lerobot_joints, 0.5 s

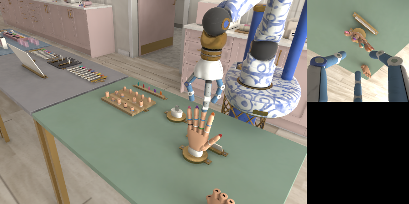R joints -7 28 -38 96 18 62 -111, 495 -174 263, -1 -1 -100, 27 96 -2, 66, tips 0 -41 146, 35 20 146, -35 21 147. Torso joints 591. Base. Camera 1162 -100 622, -82 -31 -49, -36 93 2
{"j1.pos": -6.7, "j2.pos": 28.3, "j3.pos": -37.7, "j4.pos": 95.9, "j5.pos": 18.1, "j6.pos": 62.4, "j7.pos": -110.6, "grip.pos": 46, "thumb_x.pos": 0.0, "thumb_y.pos": -40.7, "thumb_z.pos": 146.2, "index_x.pos": 35.3, "index_y.pos": 20.5, "index_z.pos": 146.3, "middle_x.pos": -35.2, "middle_y.pos": 20.5, "middle_z.pos": 146.5, "t1.pos": 591.4, "forward.pos": 0.0, "left.pos": 0.0, "turn_left.pos": 0.0}

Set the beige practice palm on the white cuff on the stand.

{"j1.pos": -3.1, "j2.pos": 39.2, "j3.pos": -25.4, "j4.pos": 79.0, "j5.pos": 17.0, "j6.pos": 65.5, "j7.pos": -131.4, "grip.pos": 47, "thumb_x.pos": 0.0, "thumb_y.pos": -40.9, "thumb_z.pos": 146.2, "index_x.pos": 36.0, "index_y.pos": 20.4, "index_z.pos": 146.3, "middle_x.pos": -36.0, "middle_y.pos": 20.5, "middle_z.pos": 146.6, "t1.pos": 591.4, "forward.pos": 0.0, "left.pos": 0.0, "turn_left.pos": 0.0}
